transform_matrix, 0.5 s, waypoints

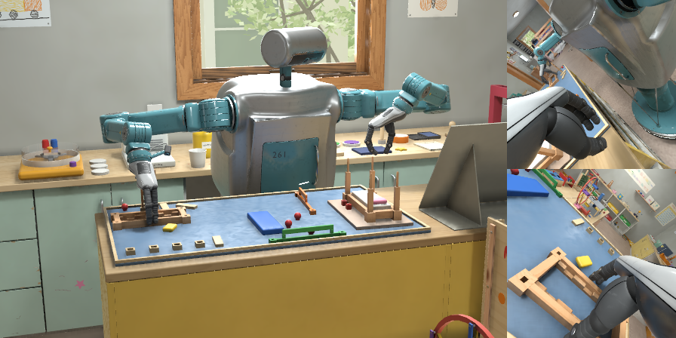R 388 -527 33, 0 0 -100, 99 -14 0, 94, tips 16 -9 124, 23 98 127, 6 102 125. L 338 223 121, 0 0 -100, 23 97 0, 22, tips 15 -28 124, 23 -65 125, 6 -65 125. Base. Camera 2159 -974 591, -89 38 -24, 39 92 -1
right matrix: 0.142 0.990 -0.004 0.388 0.990 -0.142 -0.002 -0.527 -0.003 -0.004 -1.000 0.033; gripper: 0.094; thumb: 0.016 -0.009 0.124; index: 0.023 0.098 0.127; middle: 0.006 0.102 0.125
left matrix: -0.972 0.233 0.000 0.338 0.233 0.972 -0.003 0.223 0.000 -0.003 -1.000 0.121; gripper: 0.022; thumb: 0.015 -0.028 0.124; index: 0.023 -0.065 0.125; middle: 0.006 -0.065 0.125
base: 0.000 0.000 0.000

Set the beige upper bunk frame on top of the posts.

right matrix: 0.143 0.990 -0.005 0.388 0.990 -0.143 -0.002 -0.527 -0.003 -0.004 -1.000 0.026; gripper: 0.082; thumb: 0.016 0.000 0.124; index: 0.023 0.096 0.125; middle: 0.006 0.094 0.125
left matrix: -0.972 0.233 0.000 0.338 0.233 0.972 -0.004 0.224 0.000 -0.004 -1.000 0.121; index: 0.023 -0.065 0.126; middle: 0.006 -0.066 0.125
